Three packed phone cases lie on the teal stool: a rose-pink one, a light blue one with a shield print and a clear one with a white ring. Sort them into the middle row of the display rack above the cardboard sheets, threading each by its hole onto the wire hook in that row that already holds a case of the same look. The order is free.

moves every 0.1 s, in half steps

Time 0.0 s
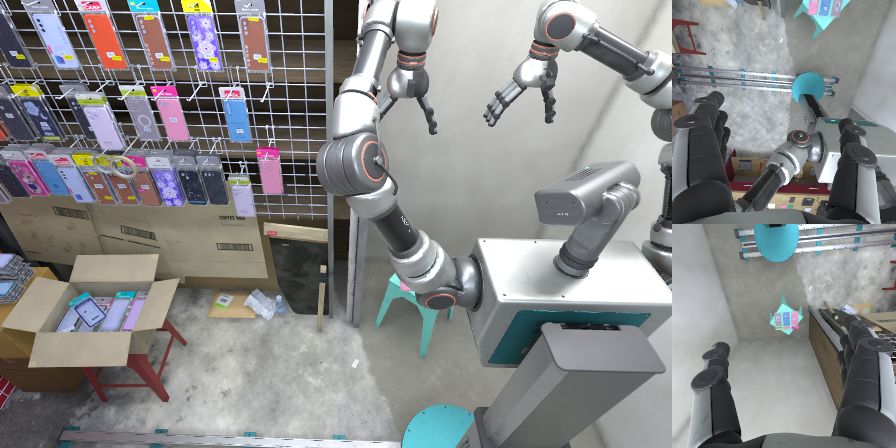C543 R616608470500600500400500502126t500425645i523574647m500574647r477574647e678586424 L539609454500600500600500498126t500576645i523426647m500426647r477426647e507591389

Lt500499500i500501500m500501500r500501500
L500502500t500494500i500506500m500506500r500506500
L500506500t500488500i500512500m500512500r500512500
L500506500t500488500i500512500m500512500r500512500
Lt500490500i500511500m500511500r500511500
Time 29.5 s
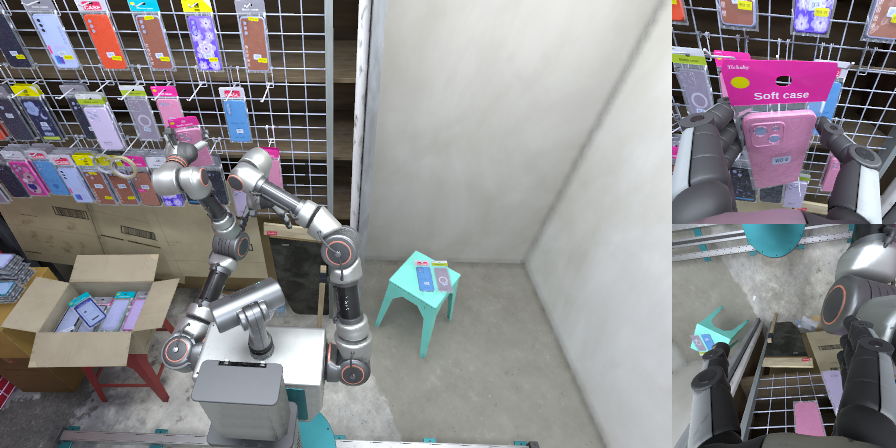C543 R443706474500600500400500506126t500425645i523574647m500574647r477574647e504684427 L384648516498493600600500502069t500546645i523459646m500459646r477459647e410731474

hold
L502500502
hold
hold
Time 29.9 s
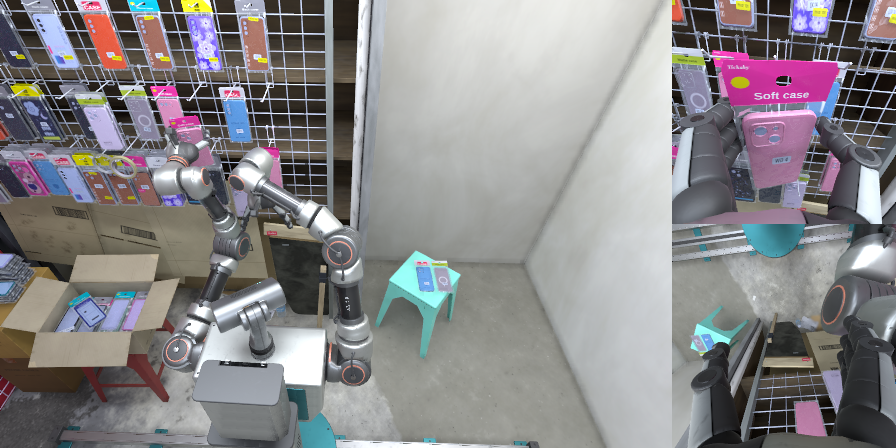C543 R443706474500600500400500506126t500425645i523574647m500574647r477574647e505684427 L384648516498493600600500502069t500546645i523459646m500459646r477459647e410731474

hold
hold
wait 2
L482502501
L462502503498500500500
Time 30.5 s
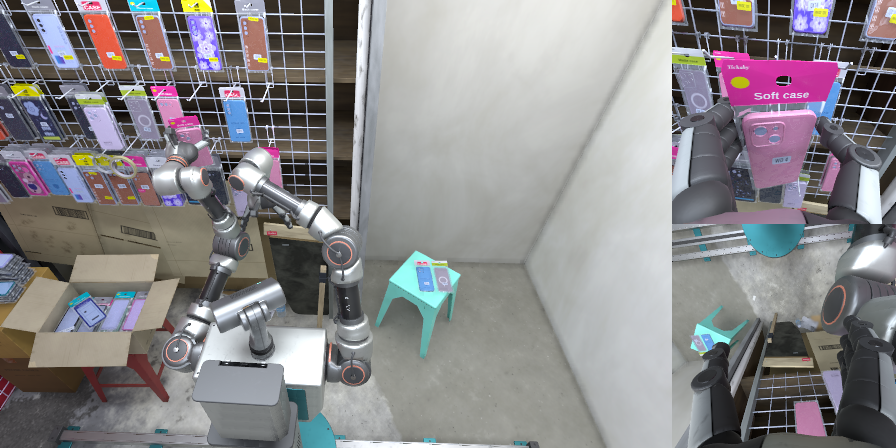C543 R443706474500600500400500506126t500425645i523574647m500574647r477574647e504684427 L383648516498493600600500502069t500546645i523459646m500459646r477459647e409731475

L438504505496500501500
L420506507496500499500
L410508509496498499500
L408508509496498501500
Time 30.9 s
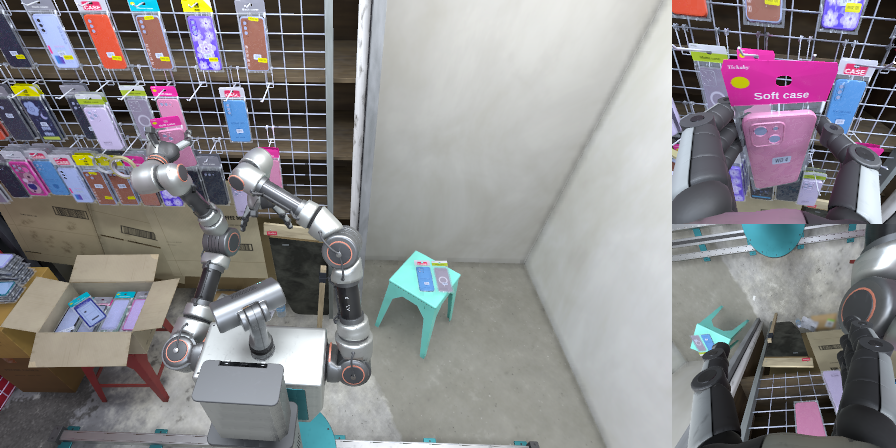C543 R443706474500600500400500506126t500425645i523574647m500574647r477574647e504684427 L367649518498496600600499502069t500546645i523459646m500459646r477459647e400728476

L412508508496500501500
L420506507496500501500
L440504503
L460504503498498498500
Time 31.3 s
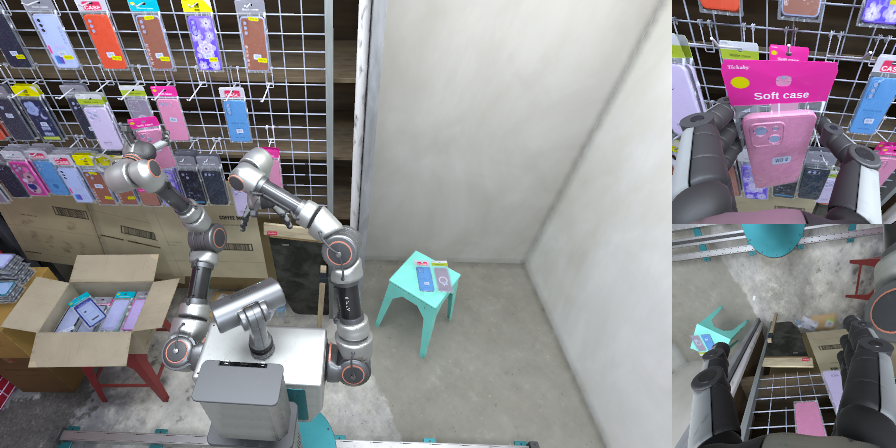C543 R443706474500600500400500506126t500425645i523574647m500574647r477574647e505684427 L350651519498499600600500502069t500546645i523459646m500459646r477459647e389725476

L480502502
hold
hold
hold
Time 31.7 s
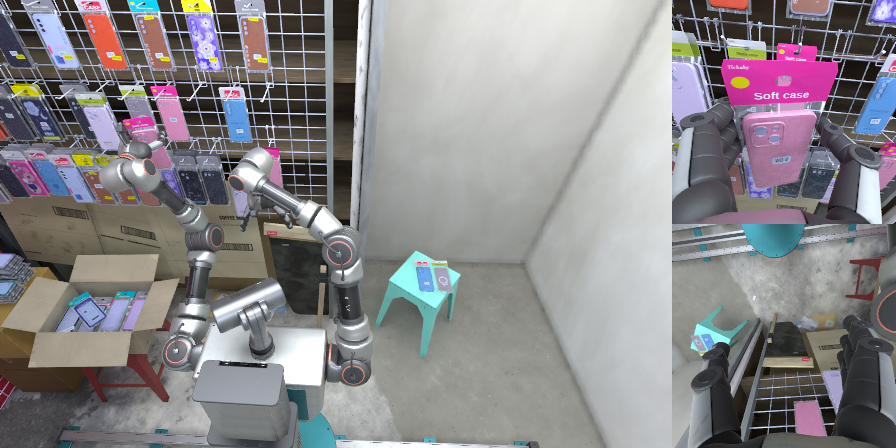C543 R443706474500600500400500506126t500425645i523574647m500574647r477574647e504684427 L347651520497500600600499503069t500546645i523459646m500459646r477459647e388725476

L506492519
L512482541
L515474560500500502500
L517468572
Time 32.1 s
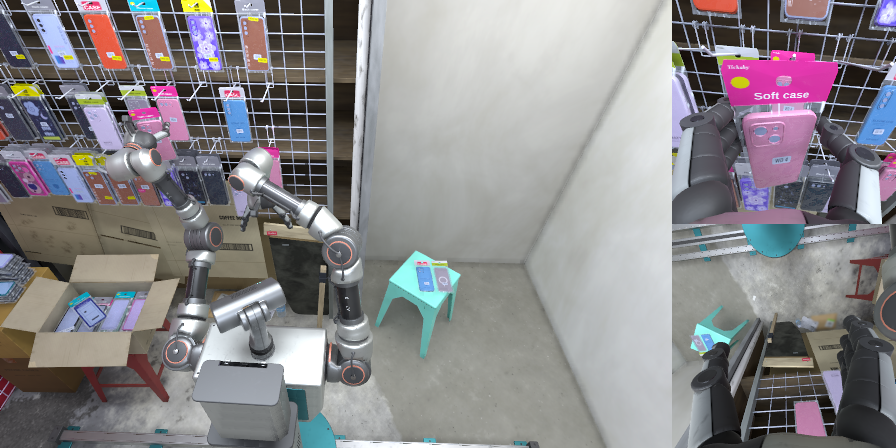C543 R443706474500600500400500506126t500425645i523574647m500574647r477574647e504684427 L349647530497500600600500503069t500546645i523459646m500459646r477459647e387723475

L516474564500500500500
L511482549
L504488534
L502496524
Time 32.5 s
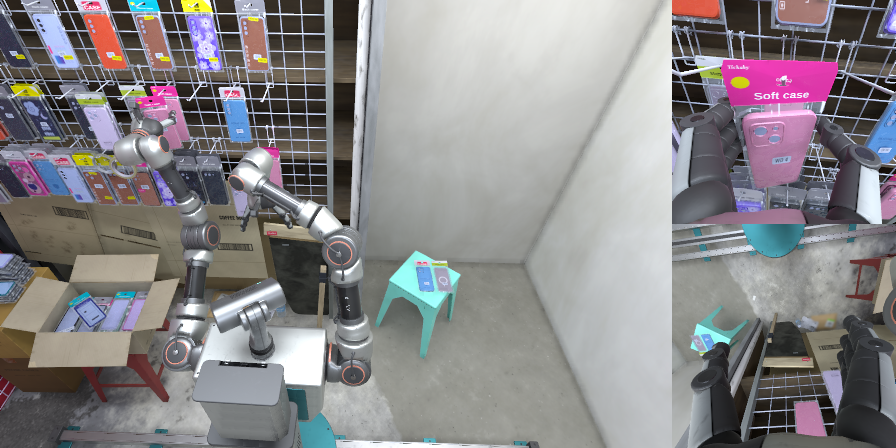C543 R443706474500600500400500506126t500425645i523574647m500574647r477574647e504684427 L351643540497501600600500503069t500546645i523459646m500459646r477459647e386720473

L502502520
L502504520
L500506520
L500510520
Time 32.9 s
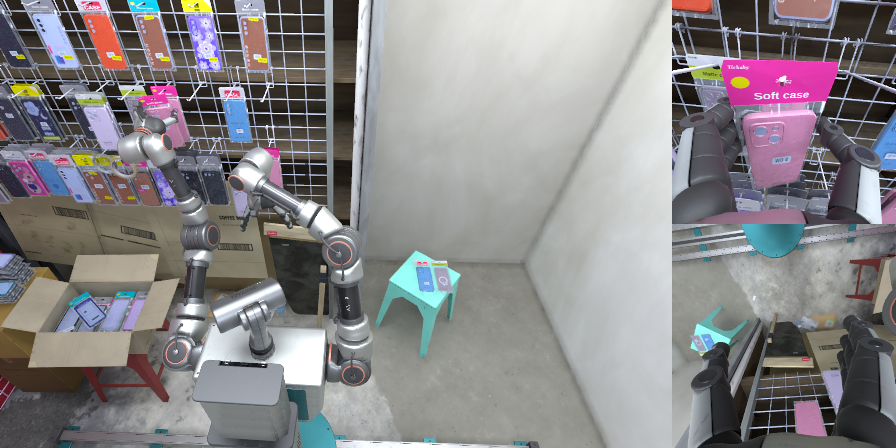C543 R443706474500600500400500506126t500425645i523574647m500574647r477574647e504684427 L352644544497500600600500503069t500546645i523459646m500459646r477459647e386721474

L500508520
L502506524
L501504528
L502502534
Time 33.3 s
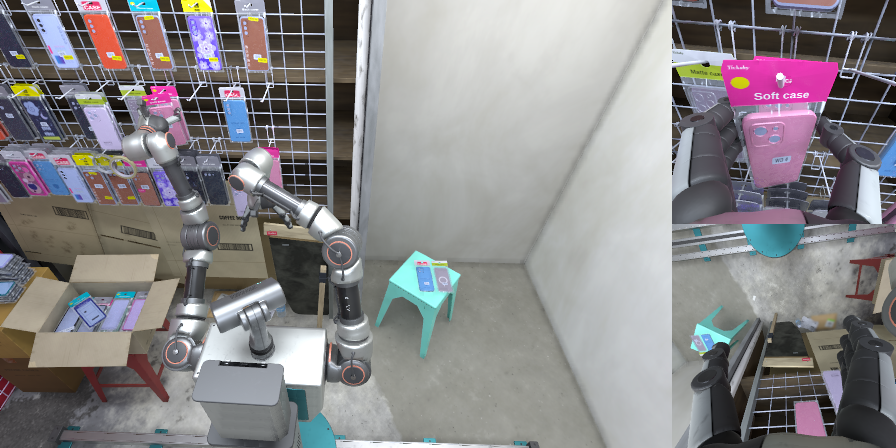C543 R443706474500600500400500506126t500425645i523574647m500574647r477574647e504684427 L352646550497500600600500503069t500546645i523459646m500459646r477459647e385722474

L500502533
L501502526
L501502514
hold
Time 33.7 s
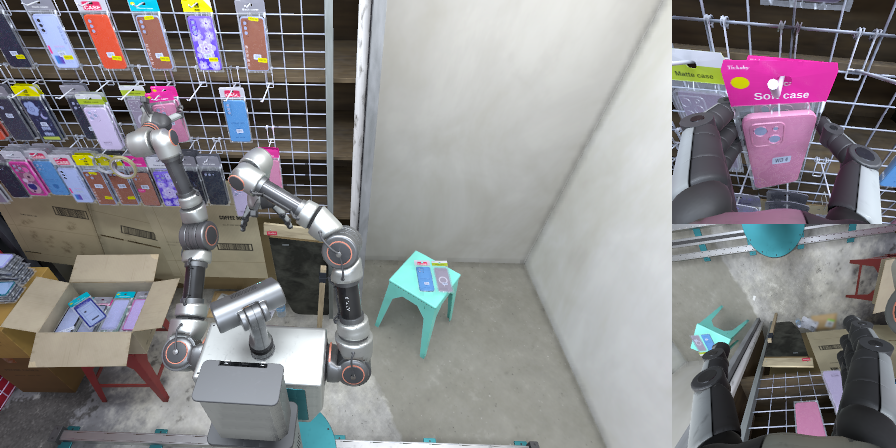C543 R443706474500600500400500506126t500425645i523574647m500574647r477574647e504684427 L352646555497500600600500503069t500546645i523459646m500459646r477459647e384721474

L498500500
hold
L500500500t500490499i500504500m500504500r500504500
L500500500t500497500i500501500m500501500r500501500
Lt500501500i500499500m500499500r500499500
Lt500501500
Lt500501500i500498500m500498500r500498500
Lt500502500i500497500m500497500r500497500
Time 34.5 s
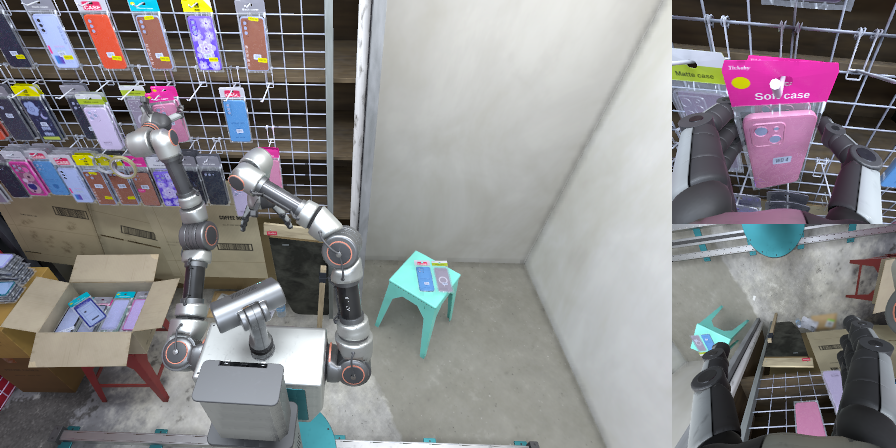C543 R443706474500600500400500506126t500425645i523574647m500574647r477574647e504684427 L352646555497500600600500503073t500548645i523458646m500458646r477458647e384721474

Lt500505500i500492500m500492500r500492500
Lt500511500i500488500m500488500r500489500
Lt500508500i500490500m500490500
Lt500504500
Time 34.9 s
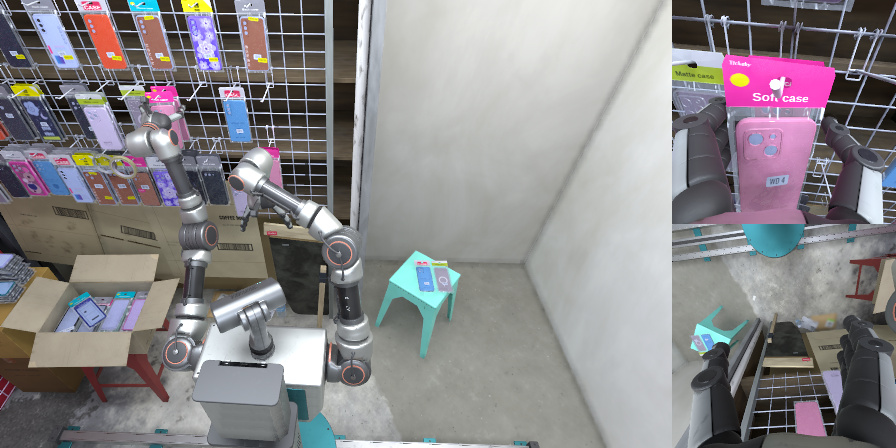C543 R443706474500600500400500506126t500425645i523574647m500574647r477574647e504684427 L352646555497500600600500503091t500556646i523448647m500447647r477448647e384721474

Lm500498500
Lt500500499
hold
hold
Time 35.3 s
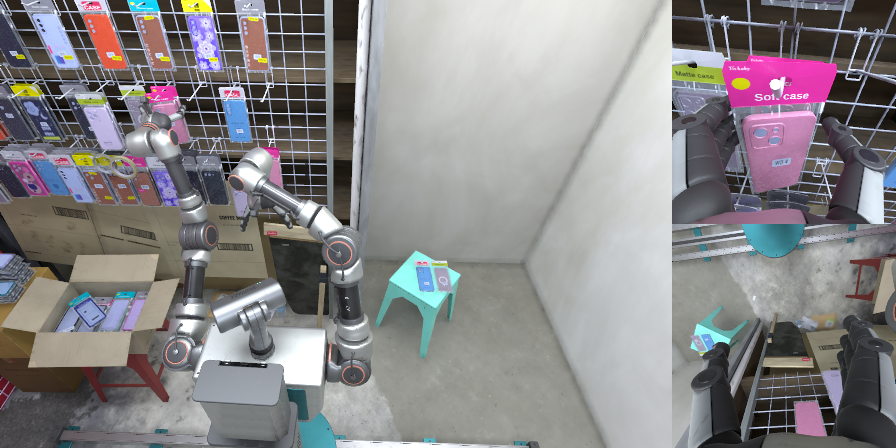C543 R443706474500600500400500506126t500425645i523574647m500574647r477574647e504684427 L352646555497500600600500503092t500556645i523446647m500446647r477446647e384721474

hold
L498500500
hold
L498500498
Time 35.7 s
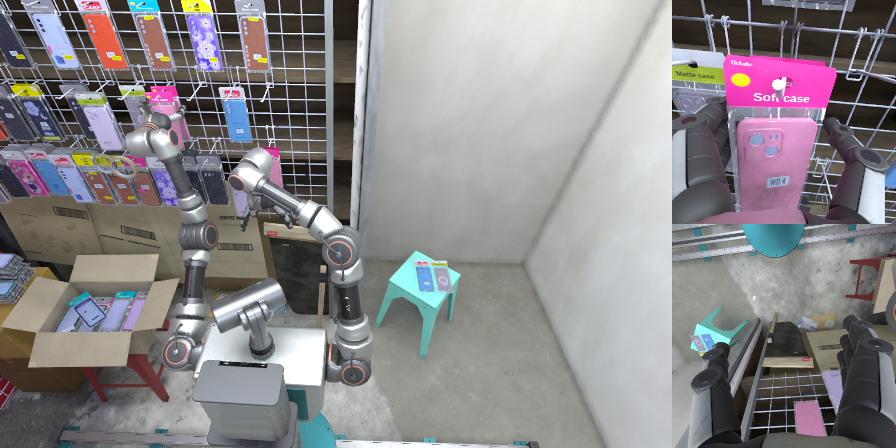C543 R443706474500600500400500506126t500425645i523574647m500574647r477574647e504684427 L352646555497500600600500503093t500556645i523446647m500446647r477446647e384721474

hold
L498500500
hold
L498502500
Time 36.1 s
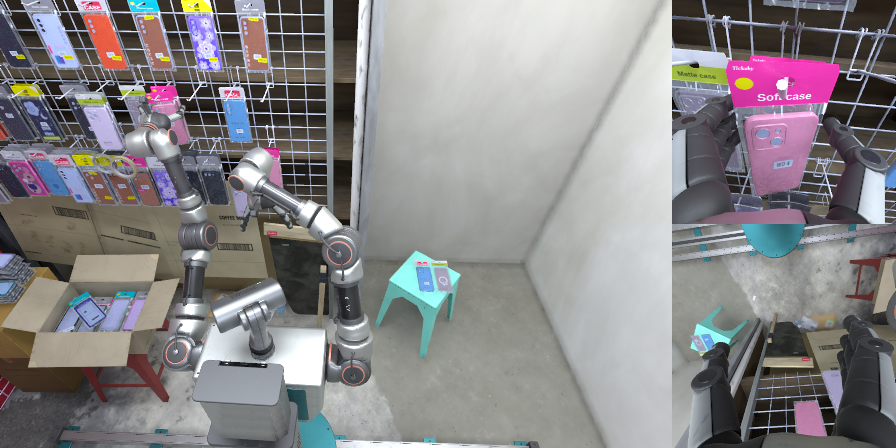C543 R443706474500600500400500506126t500425645i523574647m500574647r477574647e504684427 L351646555497500600600500503093t500556645i523446647m500446647r477446647e384721474

L498502500
L498500500
L497500496
L498500480
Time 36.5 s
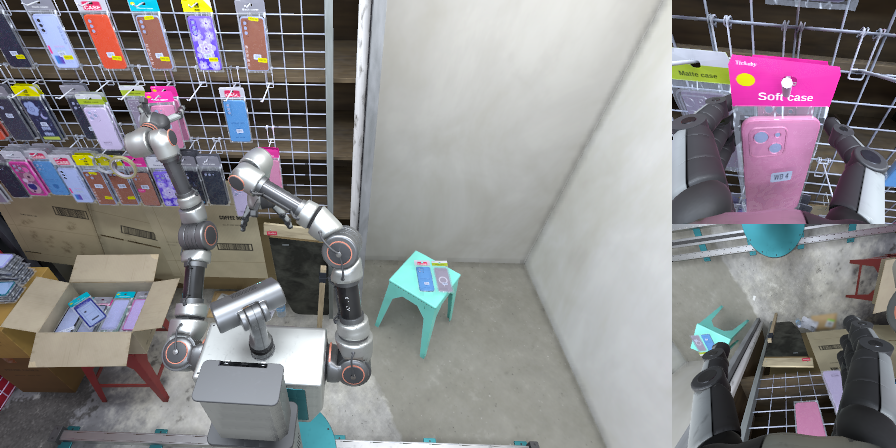C543 R443706474500600500400500506126t500425645i523574647m500574647r477574647e504684427 L351646555497500600600500503093t500556645i523446647m500446647r477446647e384721474

L499500462
L499498441
L503500428500502500500
L521500417500504500500
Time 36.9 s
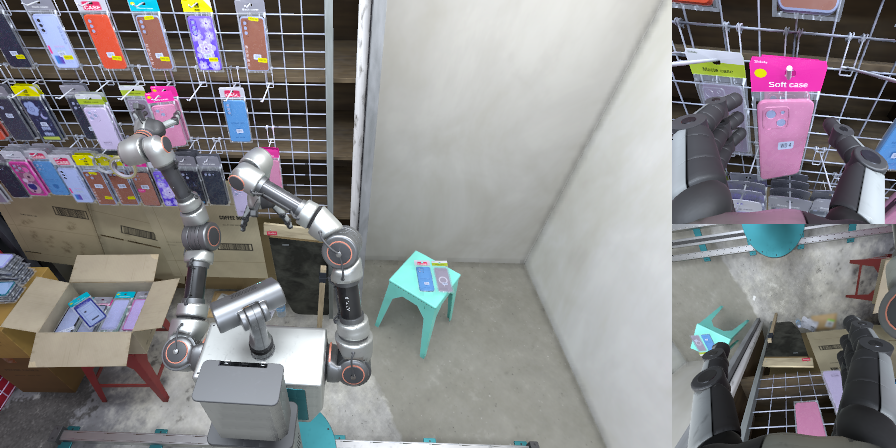C543 R443706474500600500400500506126t500425645i523574647m500574647r477574647e504684427 L350646545497500600600500503093t500556645i523446647m500446647r477446647e386723475

L538500408502504502500
L548498406502506502500e533504500
L547498414502506500500
L537500434502504500500
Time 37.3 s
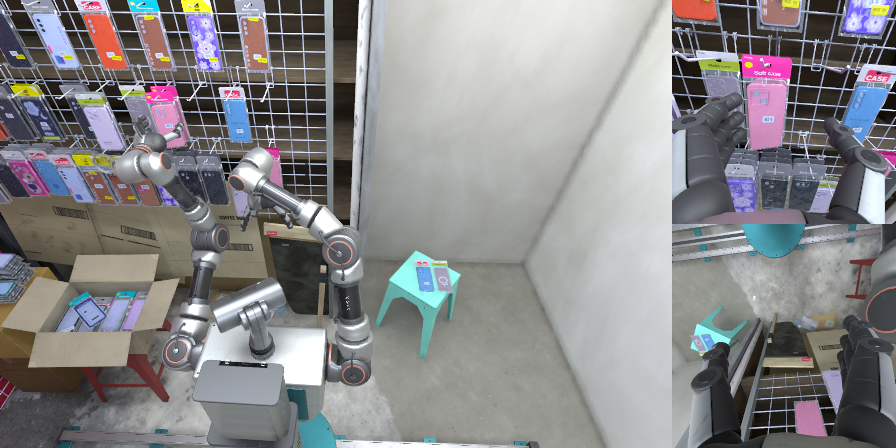C543 R443706474500600500400500506126t500425645i523574647m500574647r477574647e505684427 L360646523501497600600500499093t500556645i523446647m500446647r477446647e394724475

L526500454500504500500
L514500479
L503500493
L500500500
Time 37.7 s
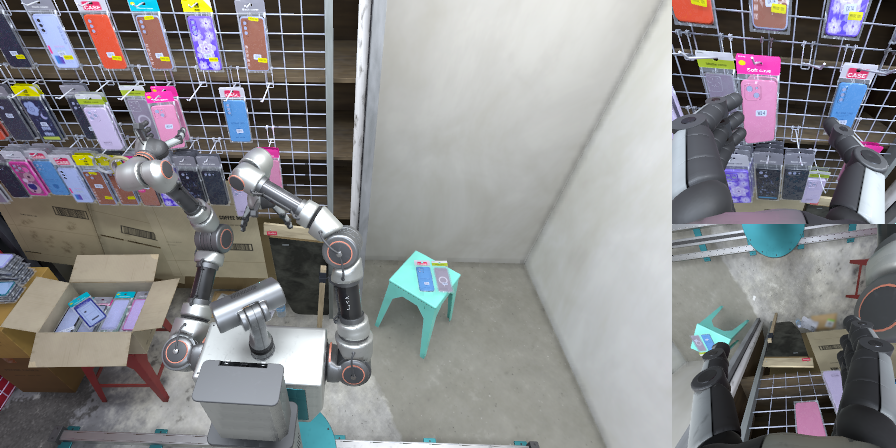C543 R443706474500600500400500506126t500425645i523574647m500574647r477574647e505684427 L363646517502497600600500498093t500556645i523446647m500446647r477446647e396723474

hold
hold
hold
hold
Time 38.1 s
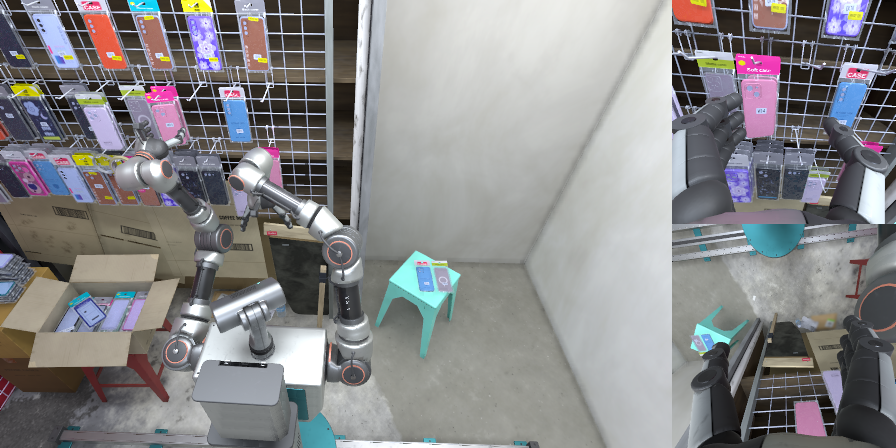C543 R443706474500600500400500506126t500425645i523574647m500574647r477574647e505684427 L363646517503497600600500497093t500556645i523446647m500446647r477446647e396723474

hold
hold
hold
hold
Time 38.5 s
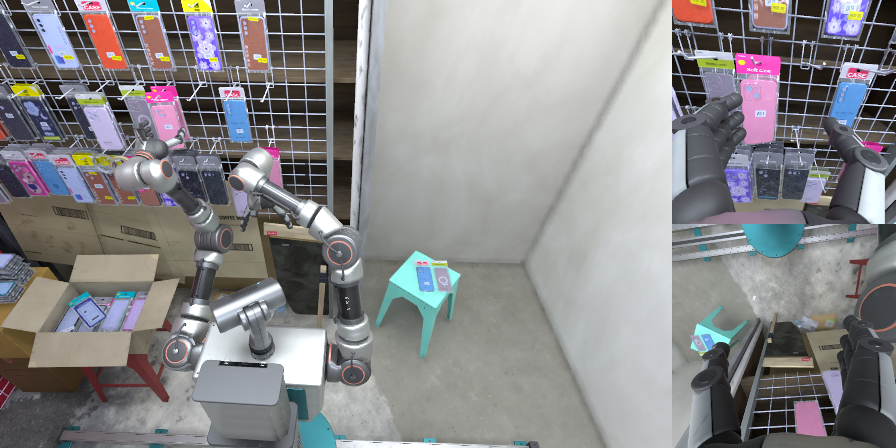C543 R443706474500600500400500506126t500425645i523574647m500574647r477574647e505684427 L363646517503497600600500497093t500556645i523446647m500446647r477446647e396723474

hold
B500495496
B500488488
B501480480
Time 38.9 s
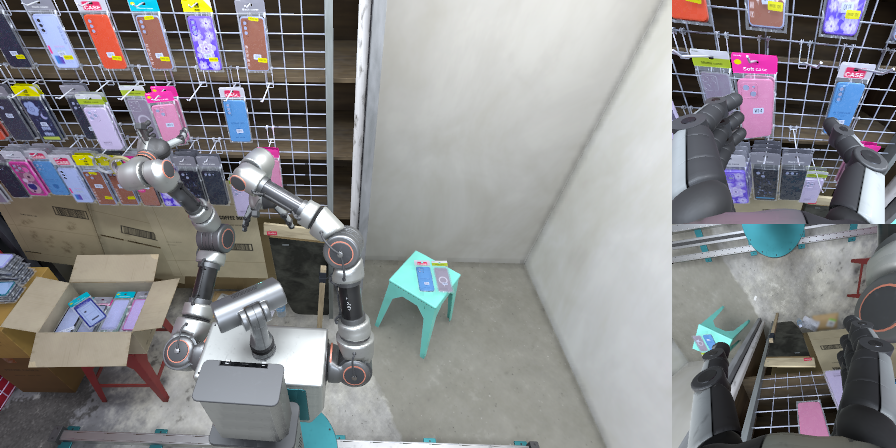C543 R446706474500600500400500507126t500425645i523574647m500574647r477574647e508684426 L367647518504497600600500496093t500556645i523446647m500446647r477446647e400723475

B501472474
B502464467
B504458461
B505452455
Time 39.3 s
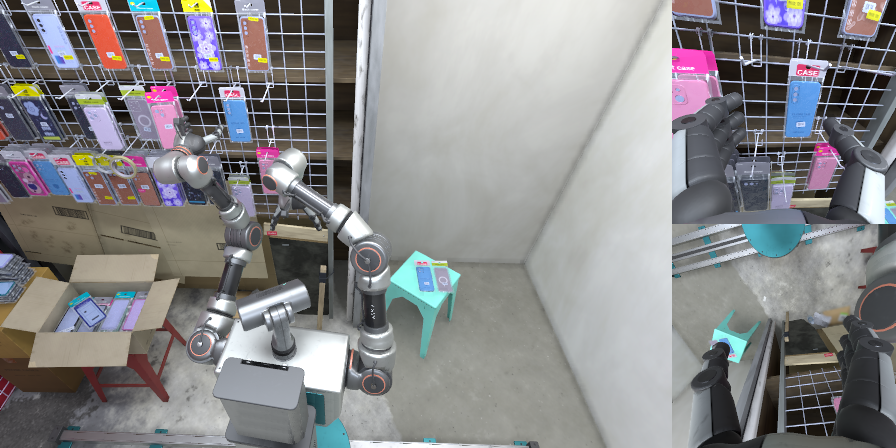C543 R472706474500600500401500517126t500425645i523574647m500574647r477574647e528684420 L397646525514497599599500486093t500556645i523446647m500446647r477446647e426723479

B508446450
B511441446
B513438442
B517436440
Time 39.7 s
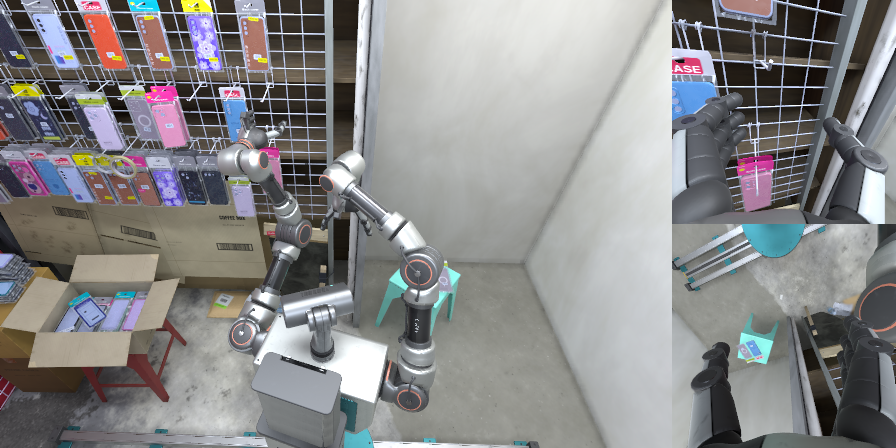C543 R515706470500600500406500533126t500425645i523574647m500574647r477574647e561684408 L450646533530497595595500470093t500556645i523446647m500446647r477446647e470723483

B521435439
B524435438
B527437438
B529440439
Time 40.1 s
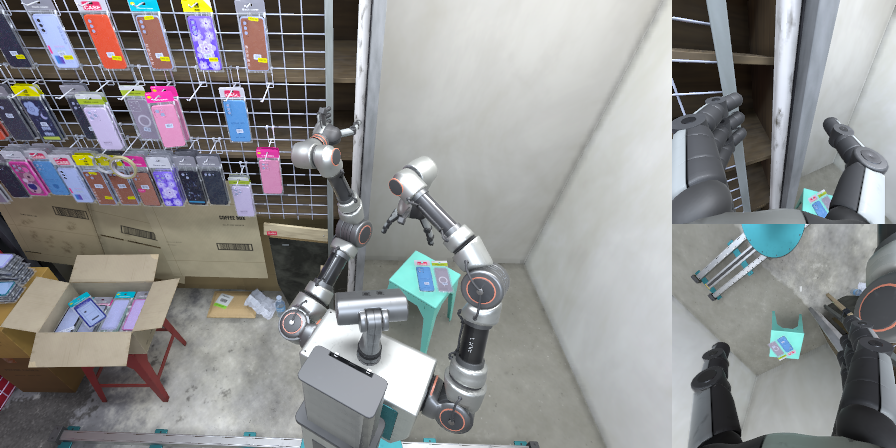C543 R564706463500600500414500550126t500425645i523574647m500574647r477574647e597684394 L512646537548497588588500452093t500556645i523446647m500446647r477446647e522723484

B530444442
B531449445
B531454449
B530460454
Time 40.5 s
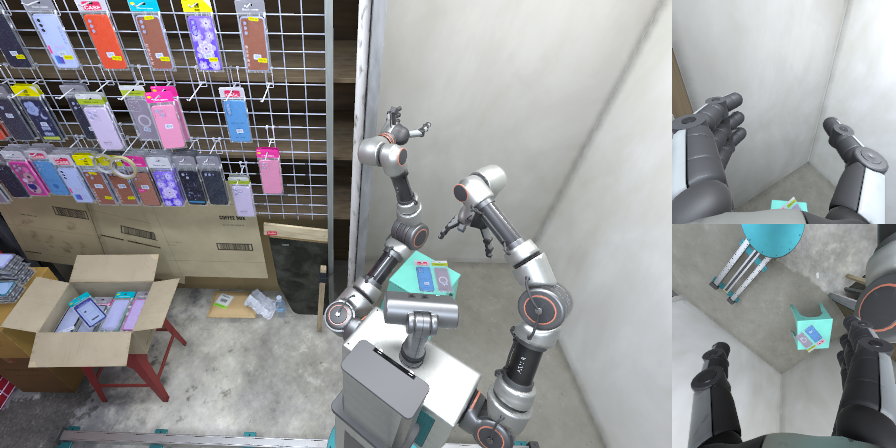C543 R606706454500600500423500564126t500425645i523574647m500574647r477574647e627684379 L568646536562497579579500438093t500556645i523446647m500446647r477446647e569723482

B527466459
B523472465
B520478472
B515484479
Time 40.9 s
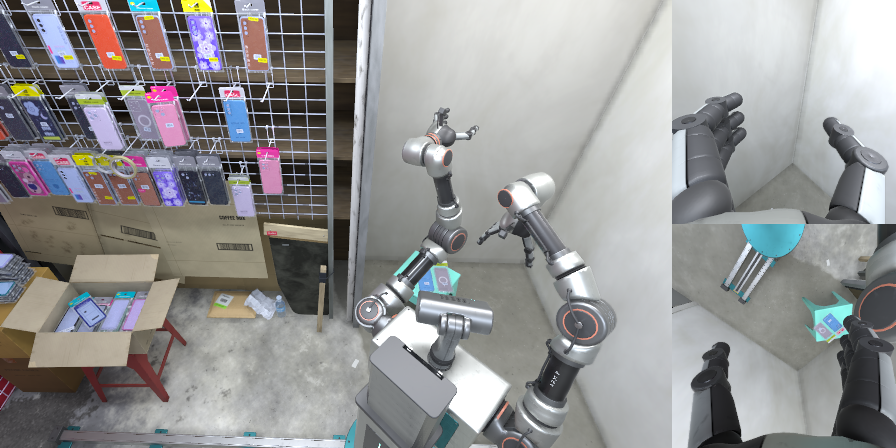C543 R632706446500600500431500572126t500425645i523574647m500574647r477574647e645684370 L603646532570497571571501430093t500556645i523446647m500446647r477446647e598723478

B510490487
B504496494
hold
hold
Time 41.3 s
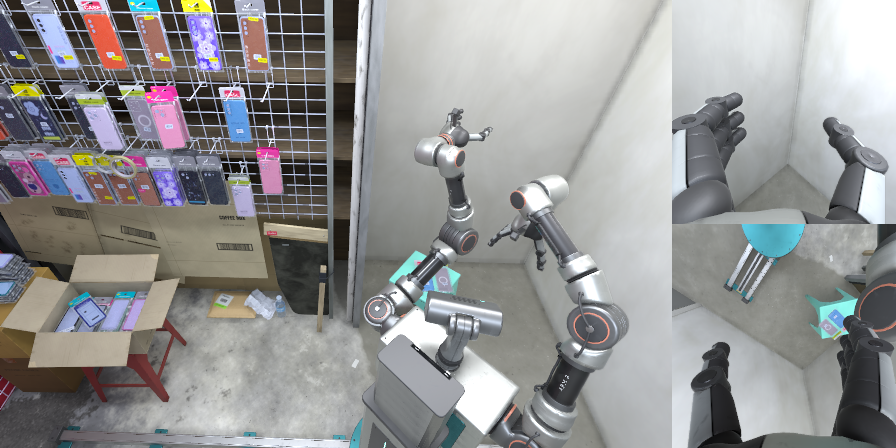C543 R638706444500600500433500574126t500425645i523574647m500574647r477574647e648684368 L611646531572497569569500428093t500556645i523446647m500446647r477446647e604723477

hold
hold
hold
hold
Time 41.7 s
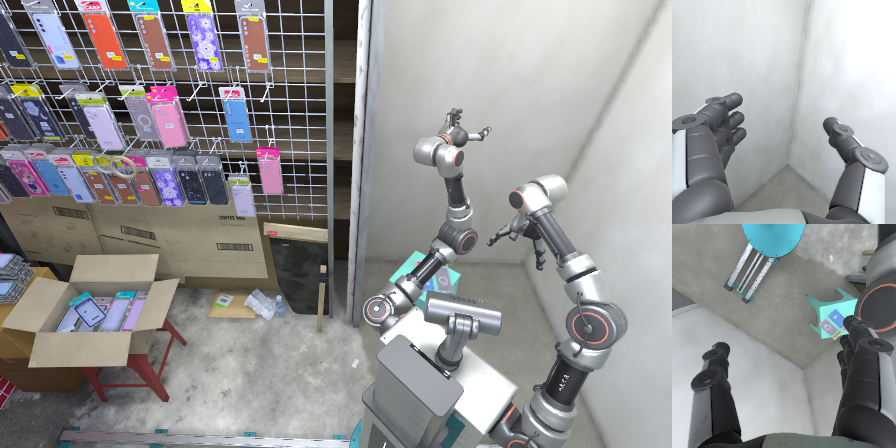C543 R638706445500600500433500574126t500425645i523574647m500574647r477574647e648684368 L611646531572497569569500428093t500556645i523446647m500446647r477446647e604723477

hold
hold
hold
hold
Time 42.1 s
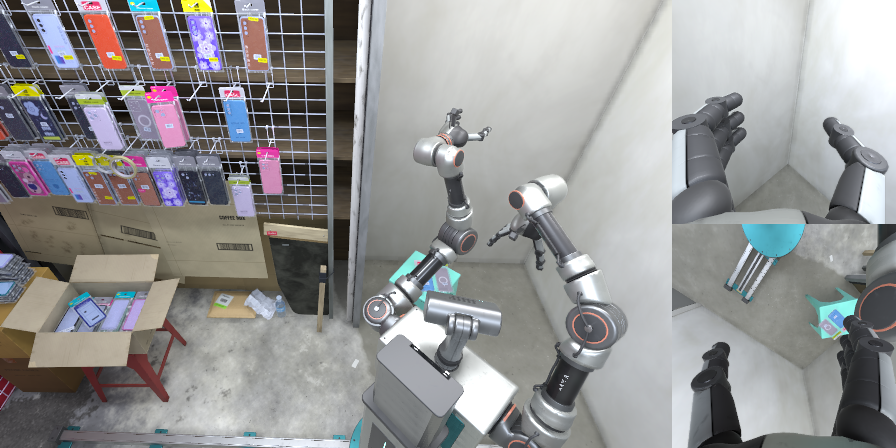C543 R638706445500600500433500574126t500425645i523574647m500574647r477574647e648684368 L611646531572497569569500428093t500556645i523446647m500446647r477446647e604723477

hold
hold
hold
hold
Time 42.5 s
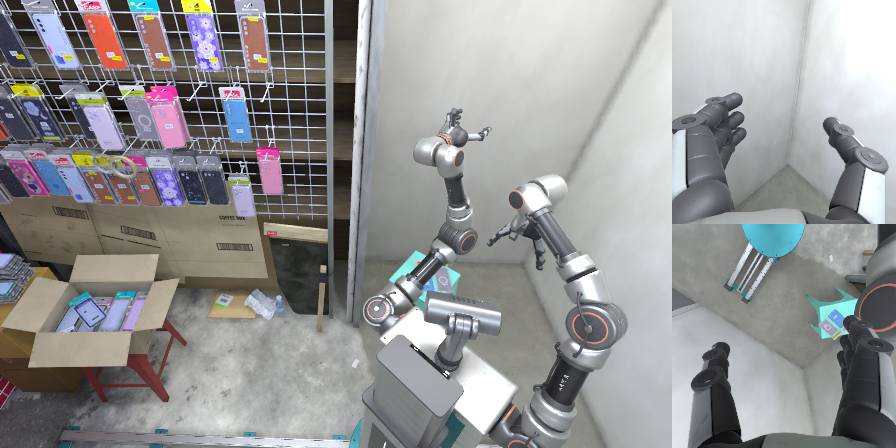C543 R638706445500600500433500574126t500425645i523574647m500574647r477574647e648684368 L611646531572497569569500428093t500556645i523446647m500446647r477446647e604723477

hold
L501522506496498503500t500496500i500504500m500503500r500503500
L502548512495496505500t500490500i500509500m500509500r500509500
L506574519491494506500t500497500i500501500m500501500r500501500
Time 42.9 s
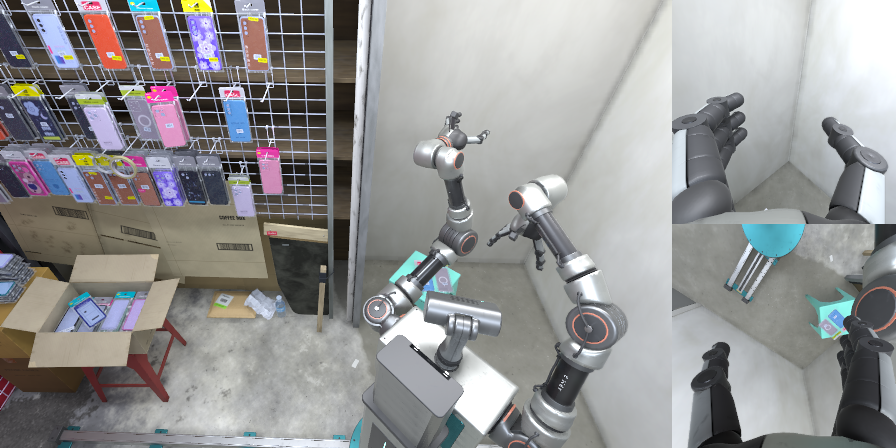C543 R637706444500600500433500574126t500425645i523574647m500574647r477574647e648684368 L611651532571499571571500429088t500553645i523449647m500448647r477449647e606727478

L509592525487492508500t500490500i500504500m500504500r500504500
L507602529487490508500t500499500i500504500m500503500r500504500
L507604529488490510500m500505500
L507606527486490511500t500499500i500505500m500505500r500505500
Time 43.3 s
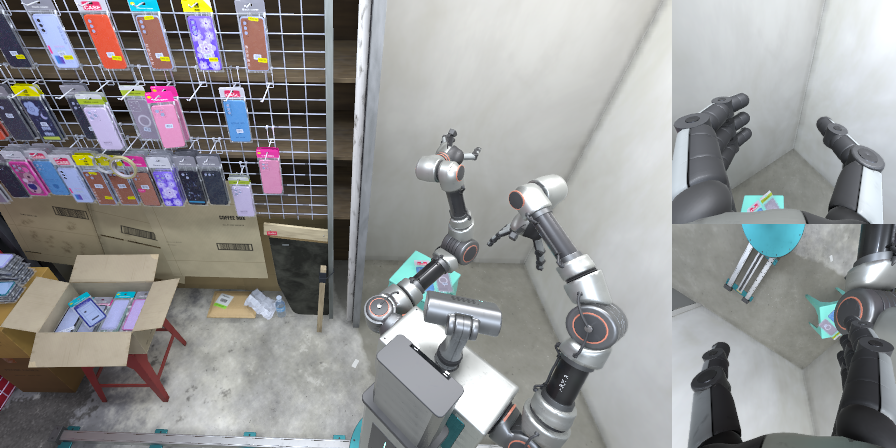C543 R638706445500600500433500574126t500425645i523574647m500574647r477574647e648684368 L612673538566510575575499434079t500549645i523454647m500453647r477454647e611742480

L507604527485490509500t500497500m500504500
L507604527486490511500
L507606525484490511500t500497500e506574509
L507606525483490509500t500493500i500505500m500504500r500505500
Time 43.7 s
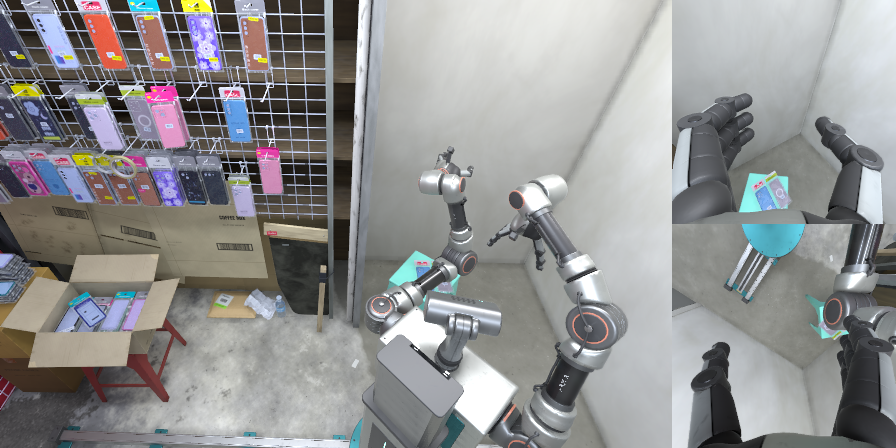C543 R638706445500600500433500574126t500425645i523574647m500574647r477574647e648684368 L613697544559523578580497440073t500547645i523456647m500456647r477456647e614758482

L507606525485490509500t500499500i500501500m500501500r500501500
L506606523483490509500t500499500
L506606521483490509500t500501500i500498500m500499500r500498500
L506606519483490509500
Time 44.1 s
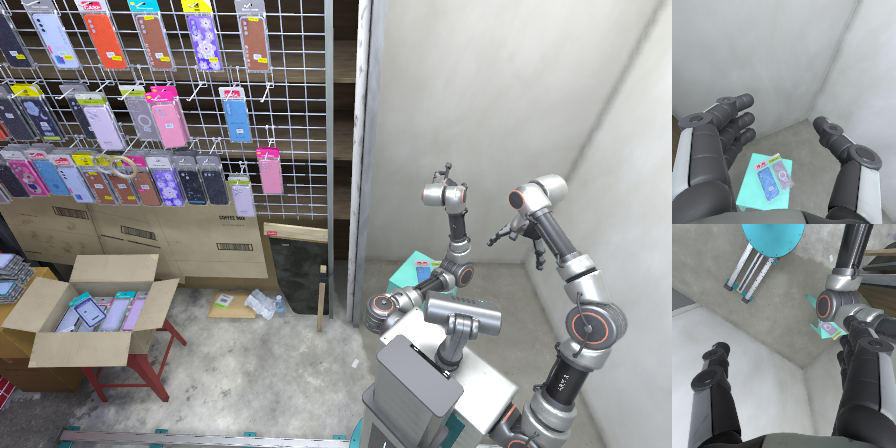C543 R638706445500600500433500574126t500425645i523574647m500574647r477574647e648684368 L615721549551535579585496447069t500544645i523458647m500458647r477458647e615775480

L506606519483490509500
L506606519483490509500e494572487
L506608519483490509500e488572488
L506608519483490509500
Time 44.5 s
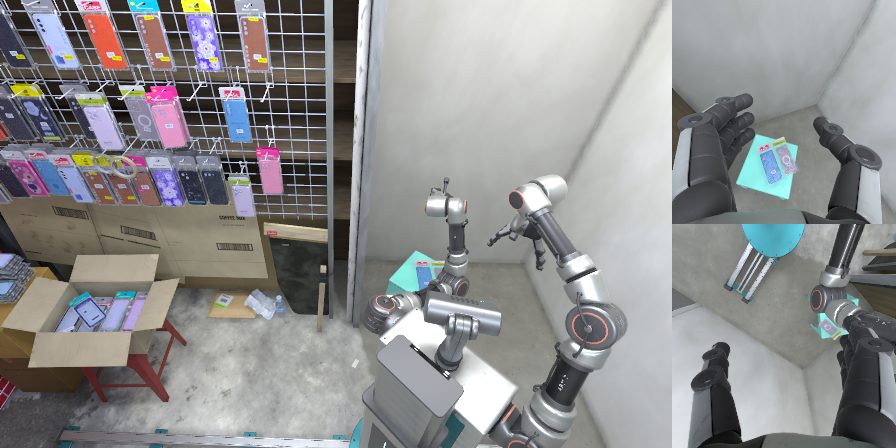C543 R638706445500600500433500574126t500425645i523574647m500574647r477574647e648684368 L615742553543546577588495453069t500544645i523457647m500457647r477457647e613792477

L505606517481490508500
L505606513481490508500
L505606513483490507500
L503608514481490508500e484556479
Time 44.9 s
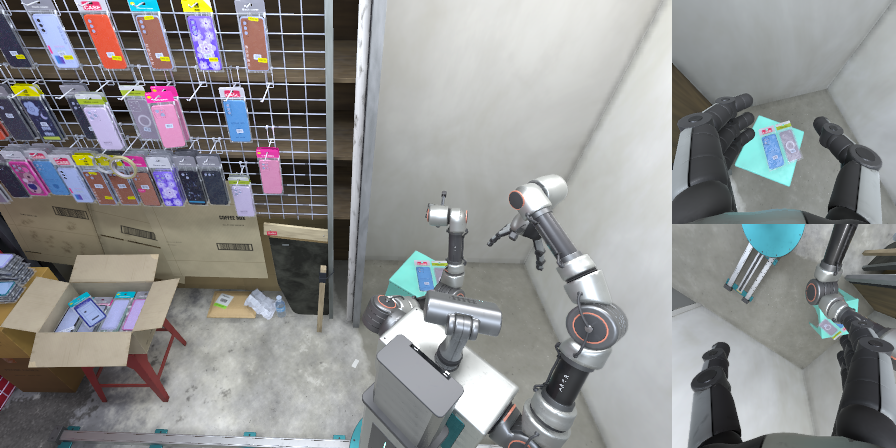C543 R638706445500600500433500574126t500425645i523574647m500574647r477574647e648684368 L616769557533560573592495462069t500544645i523457647m500457647r477457647e611805472

L503608514481490508500e482552481
L502610512481490508500e484548479
L504608511481490508500e486544478
L504608509481490508500e484538481
